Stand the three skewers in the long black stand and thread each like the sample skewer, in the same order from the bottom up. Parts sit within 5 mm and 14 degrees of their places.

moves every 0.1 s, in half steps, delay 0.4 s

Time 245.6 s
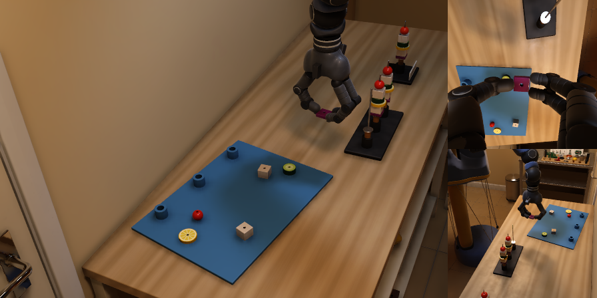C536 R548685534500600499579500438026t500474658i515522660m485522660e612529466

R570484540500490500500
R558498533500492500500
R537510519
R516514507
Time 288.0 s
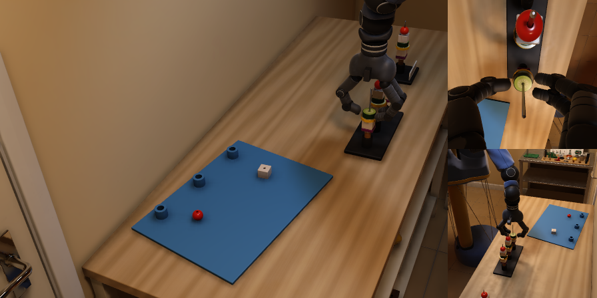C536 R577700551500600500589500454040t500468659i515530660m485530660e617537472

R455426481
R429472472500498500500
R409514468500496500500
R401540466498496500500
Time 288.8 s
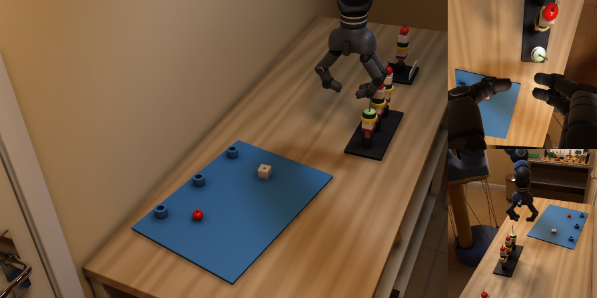C536 R560681545500600500589500455038t500469659i515530660m485530660e612525463

R407540465
R405542465500496502500
R407542465
R418542468500498502500
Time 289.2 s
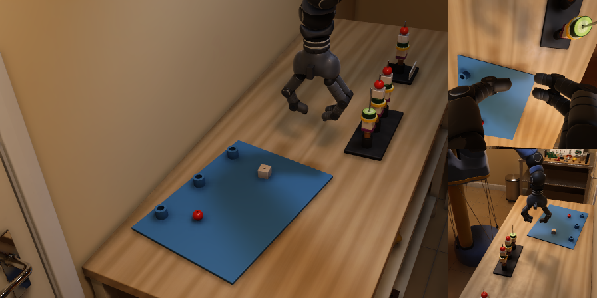C536 R539691537500600500591500458038t500469659i515530660m485530660e602532468

R431540472500498502500
R450540478
R466538485
R482532492e473536516
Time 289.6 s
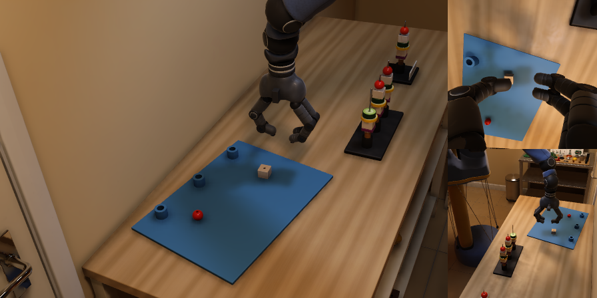C536 R519700531500600500592500460038t500469659i515530660m485530660e590540473

R495524495
R502512498
hold
hold
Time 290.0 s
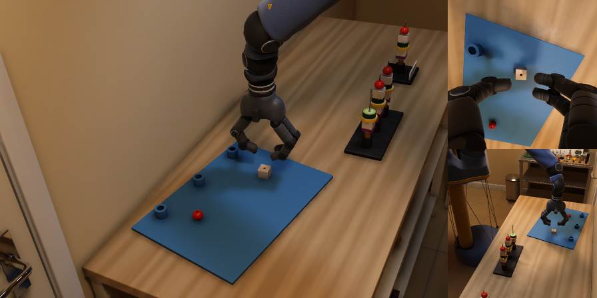C536 R509709527500600500592500460038t500469659i515530660m485530660e582548477

hold
R502514498
R504532499502498502500
R504544499
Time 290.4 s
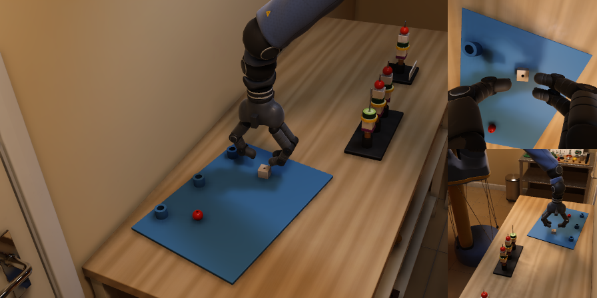C536 R508712527500600500592500460038t500469659i515530660m485530660e580550478

R503542497
R502532498
R502520498
R502508498
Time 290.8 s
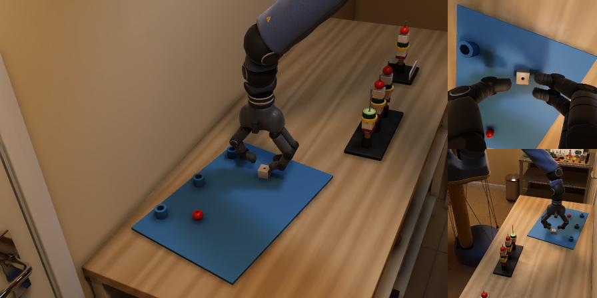C536 R508717527499600500592501461038t500469659i515530660m485530660e579552479

hold
hold
Rt500504500i500496500m500496500
Rt500505500i500495500m500495500
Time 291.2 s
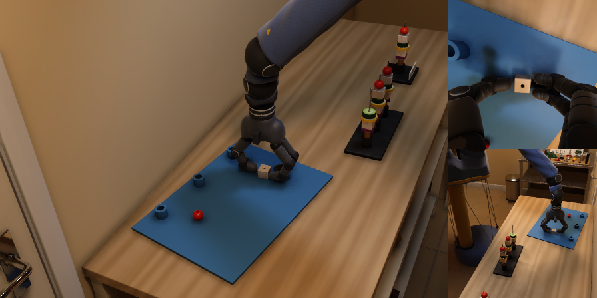C536 R508724527499600500592501461038t500469659i515530660m485530660e578557482

hold
Rt500503500i500495500m500495500
Rt500502500i500495500m500495500
Rt500502500
Rt500498499i500500501m500495500
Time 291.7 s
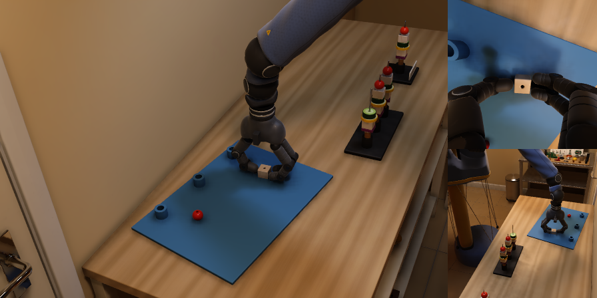C536 R508724527499600501592501461031t500473659i515526660m485526660e578558482

Rt500500499i500500499m500500499
Rt500502498i500498499m500499499
Rm500500499
Rt500504499i500497500m500498500
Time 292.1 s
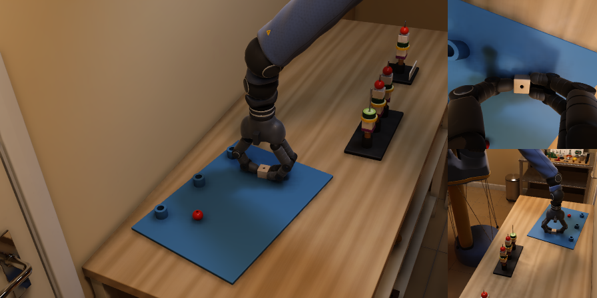C536 R508724527499600501592501461026t500474659i515522660m485522660e578558482

hold
hold
Ri500497499m500497499
hold
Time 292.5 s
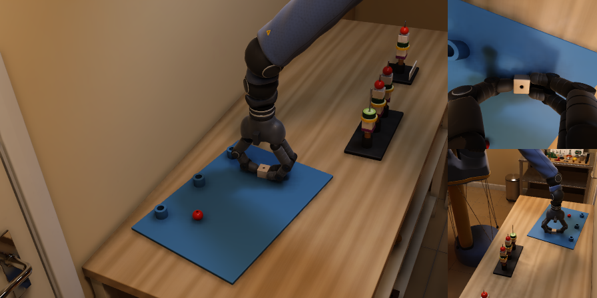C536 R508724527499600501592501461025t500474658i515522660m485522660e578558482

hold
R503492497
R503488497
R502480498
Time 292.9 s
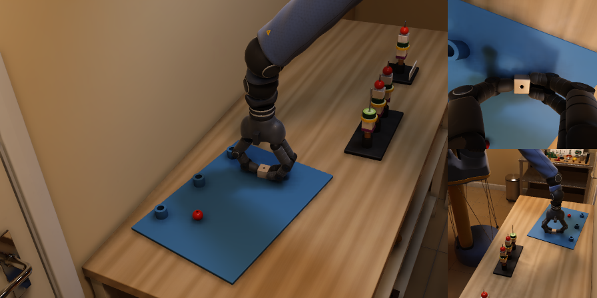C536 R508724527499600501592501461024t500475658i515521660m485522660e578558482

R502474498
R502466498
R503458497
R510446500
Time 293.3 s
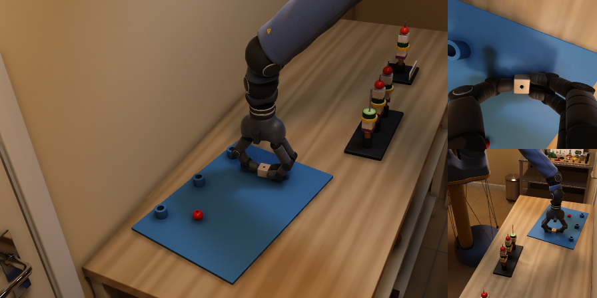C536 R509723527499600501592501461024t500475658i515521660m485521660e579557482

R522438506
R548438516500502500500
R571440524
R584444527498504500500
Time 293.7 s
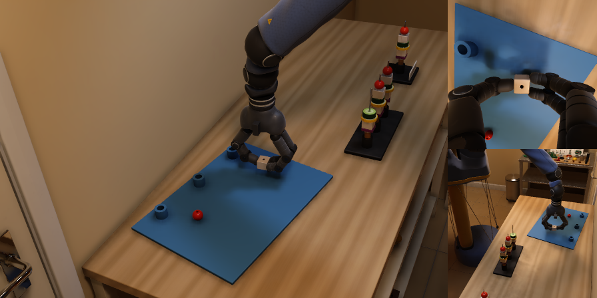C536 R509716527499600501592501461024t500475658i515521660m485521660e580553480

R585444527
R586446529500504498500
R584446529
R584444527500502498500e530470479
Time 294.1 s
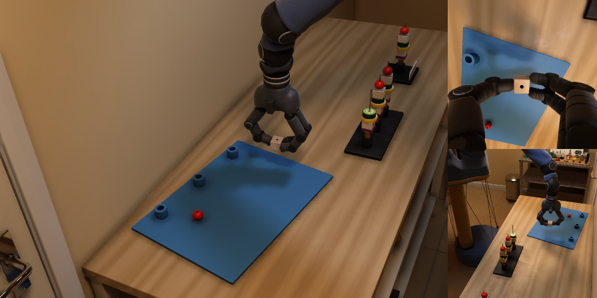C536 R519704531499600501592502460024t500475658i515521660m485521660e588543475

R586444529500504498500
R588444528
R586444529500504500500
R585444527
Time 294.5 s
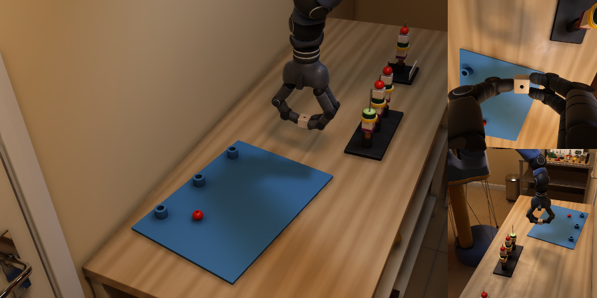C536 R537693537499600500591501458024t500475658i515521660m485521660e599535471

R585448527500502498500
R584458527500502498500
R577470526500504498500
R569486524
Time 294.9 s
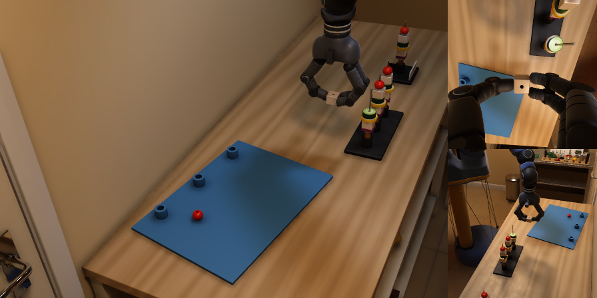C536 R555681544499600500589501455024t500475658i515521660m485521660e608527464

R557498519t500502500i500496498
R535510511
R517514503
R506510499
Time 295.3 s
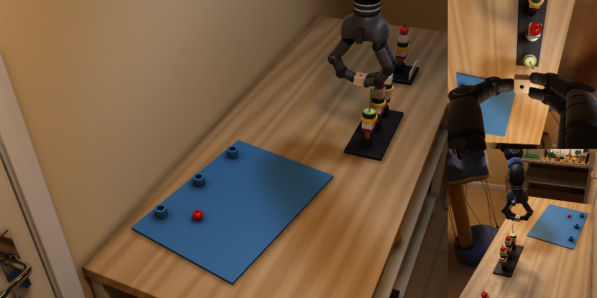C536 R572674550499600500589501454024t500475658i515521660m485521660e616523460

hold
hold
hold
hold
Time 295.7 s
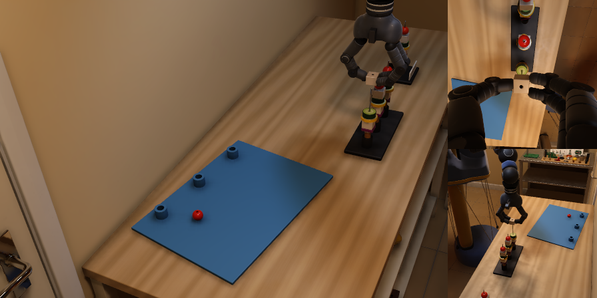C536 R578676552500600500589500454024t500474659i515520660m485521660e618524461

R497502495
R496506493
R496508493
R499506494
R499506494
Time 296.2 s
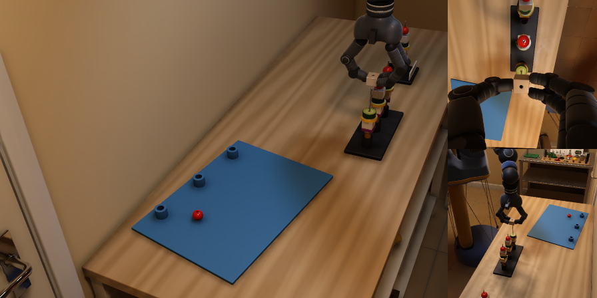C536 R579677552500600500589500454024t500474659i515520660m485521660e618524461

R499506494
R499506494
R501506496
R502514498
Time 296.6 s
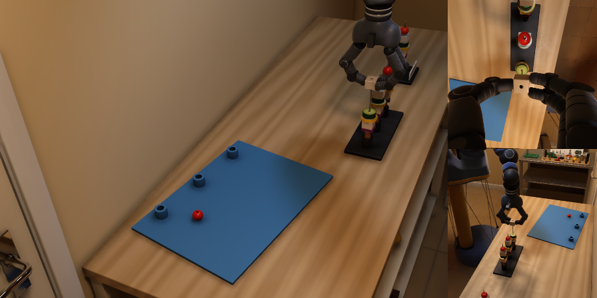C536 R578679551500600500589500454024t500474659i515520660m485521660e618525462

R502524502
R502540502
R502552500
R502552498
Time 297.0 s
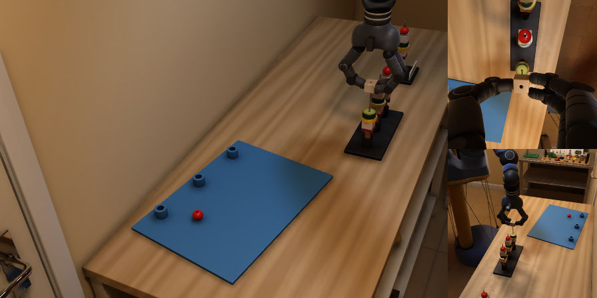C536 R577680550500600500589500454024t500474659i515520660m485521660e618526463

R502542498
R502522498
hold
hold
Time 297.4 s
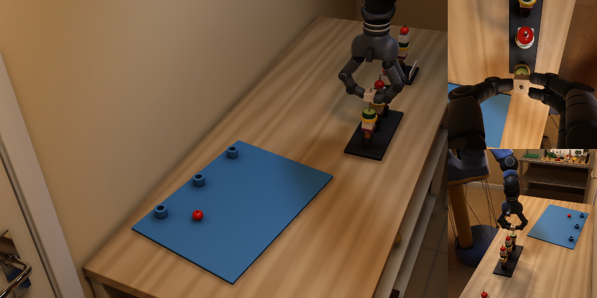C536 R577689551500600500589500454024t500474659i515520660m485521660e617530467

hold
R502498498i500498499m500498499
R502502500t500501500i500499500m500499500
Rt500499500i500501500m500501500
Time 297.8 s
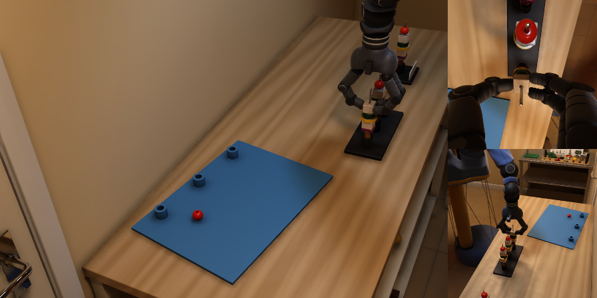C536 R577696551500600500589500454024t500474659i515520660m485521660e617534470

Rt500498500i500502500m500502500
Rt500496500i500504500m500504500
Rt500495500i500505500m500505500
Ri500507500m500506500
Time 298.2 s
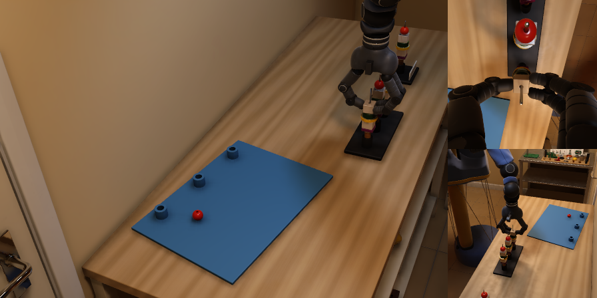C536 R578696551500600500589500454024t500474659i515520660m485521660e617534470

R500496498m500505500
hold
R502494498t500503499i500499500m500499500
R502478498
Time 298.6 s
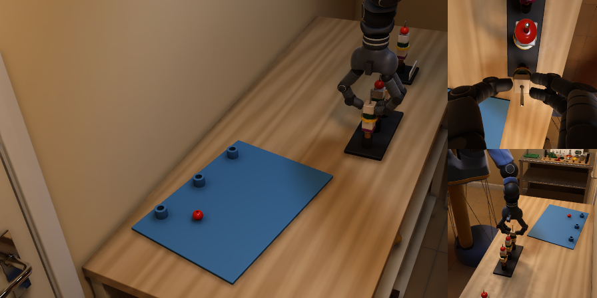C536 R578696551500600500589500454031t500471659i515524660m485524660e617534470

R502458498
R499428496t500501500
R492410491
R464422477
